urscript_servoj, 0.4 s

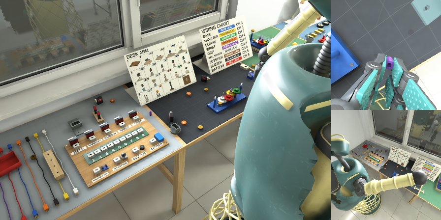R joints 123 34 11 111 -72 -29 -99, 648 -358 62, 0 0 -100, -57 -82 0, 12. Torso joints 704. Base. Camera -362 565 1017, 71 -25 -66, -33 -94 0
servoj([2.1477, 0.5911, 0.1879, 1.9353, -1.2605, -0.4983, -1.7295])
rq_move(229)
set_torso([0.704])
set_base([0.000, 0.000, 0.0000])

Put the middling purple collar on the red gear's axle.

servoj([2.2617, 0.5618, 0.2415, 2.0046, -1.1848, -0.5903, -1.7105])
rq_move(246)
set_base([0.000, 0.000, 0.0003])
